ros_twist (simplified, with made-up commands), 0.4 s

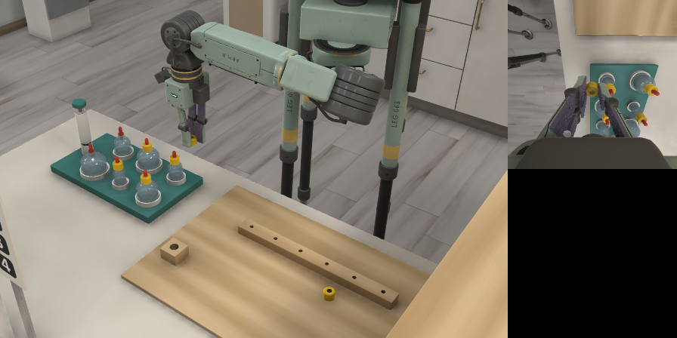R 481 -277 128, 0 1 -100, 94 -34 -1, 19. Camera 1576 190 883, -78 -23 -58, -28 96 0

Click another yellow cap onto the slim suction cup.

twist: {linear: {x: -0.037, y: -0.233, z: 0.040}, angular: {x: 0.00, y: 0.00, z: 0.00}}
gripper: {position: 0.000}
